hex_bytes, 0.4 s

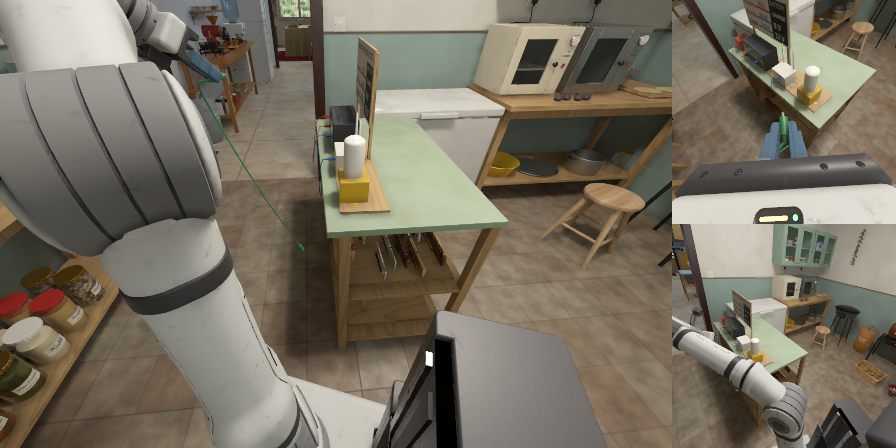R -243 106 580, 41 66 63, 83 2 -56, 12. Base. Head -75 40. Camera 1369, 0 64 77, 100 0 0

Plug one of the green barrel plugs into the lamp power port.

800800800800800800FF3CBF7DD6B4800800
